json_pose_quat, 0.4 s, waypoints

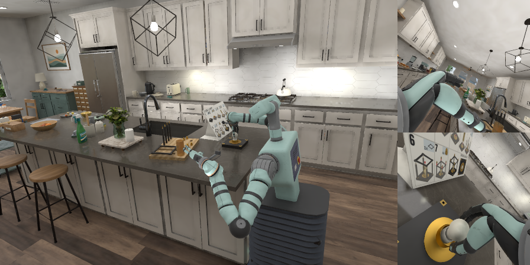R 497 -526 94, 1 0 -100, 2 -100 0, 51, tips 10 8 104, 21 71 105, 6 71 105. L 441 246 261, 53 -84 -6, -78 -47 -42, 81, tips 13 10 103, 18 -89 104, 3 -89 105. Base. Camera -222 1365 786, 47 -83 -31, -88 -47 -6
{"right": {"position": [0.497, -0.526, 0.094], "rotation": [0.002, -1.000, -0.010, -0.003], "gripper": 0.051, "thumb": [0.010, 0.008, 0.104], "index": [0.021, 0.071, 0.105], "middle": [0.006, 0.071, 0.105]}, "left": {"position": [0.441, 0.246, 0.261], "rotation": [0.195, 0.548, -0.479, 0.658], "gripper": 0.081, "thumb": [0.013, 0.010, 0.103], "index": [0.018, -0.089, 0.104], "middle": [0.003, -0.089, 0.105]}, "base": [0.000, 0.000, 0.000]}

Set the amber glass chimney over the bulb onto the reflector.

{"right": {"position": [0.498, -0.525, 0.105], "rotation": [0.001, -1.000, -0.010, -0.005], "gripper": 0.052, "thumb": [0.012, 0.007, 0.104], "index": [0.021, 0.072, 0.105], "middle": [0.006, 0.072, 0.105]}, "left": {"position": [0.441, 0.245, 0.261], "rotation": [0.195, 0.547, -0.479, 0.658]}, "base": [0.000, -0.001, 0.000]}
